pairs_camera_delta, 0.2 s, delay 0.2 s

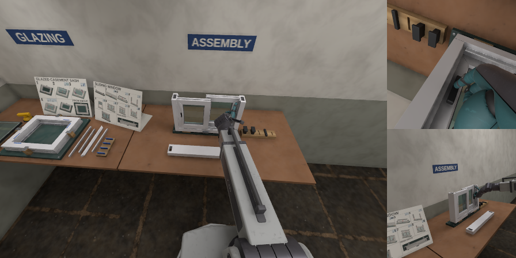R 252 -114 954, 45 -73 51, 1 57 82, 65, tips 15 -10 122, 17 103 119, 6 37 86, -9 32 78, -19 32 71. Base. Head 5 48. Camera 873, 0 -67 -74

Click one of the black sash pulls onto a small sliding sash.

position x=+2 y=+3 z=-1 rotation rx=+1.6 ry=+0.2 rz=-0.2 grip=-1 thumb thumb_x=+0 thumb_y=+1 thumb_z=+0 index index_x=-3 index_y=+0 index_z=+0 middle middle_x=+0 middle_y=+0 middle_z=+0 ring ring_x=+0 ring_y=+0 ring_z=-1 little little_x=+0 little_y=+0 little_z=+0 | base forward=+0 left=+0 turn_left=+0.0
